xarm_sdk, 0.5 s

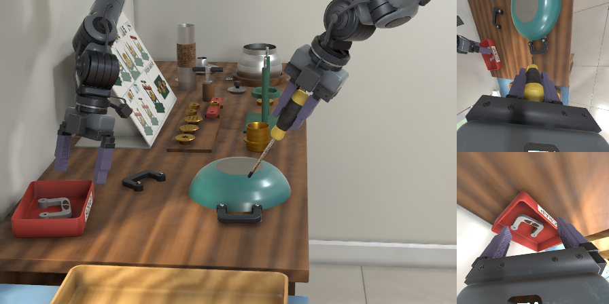R 416 -122 78, 29 10 -95, -47 88 -5, 94. L 124 188 232, 28 -41 -86, -50 70 -50, 30. Base. Camera 855 1260 643, -46 -82 -35, -87 49 -1
right.set_servo_cartesian([415.6, -121.7, 77.5, -177.0, 17.4, -150.8])
right.set_gripper_position(850)
left.set_servo_cartesian([124.4, 188.5, 232.0, -149.9, -0.5, -144.7])
left.set_gripper_position(270)
base.move(0.0, 0.0, 0.0)

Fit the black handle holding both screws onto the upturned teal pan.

right.set_servo_cartesian([390.6, -125.2, 77.4, -180.4, 15.4, -129.9])
left.set_servo_cartesian([124.3, 188.6, 232.3, -149.8, -0.5, -144.7])
left.set_gripper_position(2)
